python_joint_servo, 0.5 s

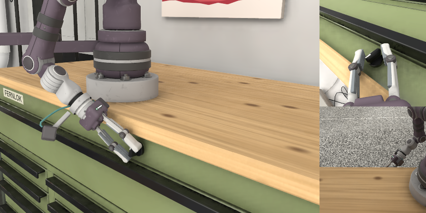R joints 46 90 -20 93 -69 7 -168, 211 -44 934, 44 62 -65, -64 -28 -71, 28. Camera 815 -203 1173, -91 33 -25, 34 94 1
arm.servo_j([0.795, 1.568, -0.352, 1.615, -1.205, 0.127, -2.928])
arm.gripper.move(0.028)

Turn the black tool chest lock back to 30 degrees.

arm.servo_j([0.436, 1.312, -0.374, 1.719, -0.865, 0.233, -2.456])
arm.gripper.move(0.000)
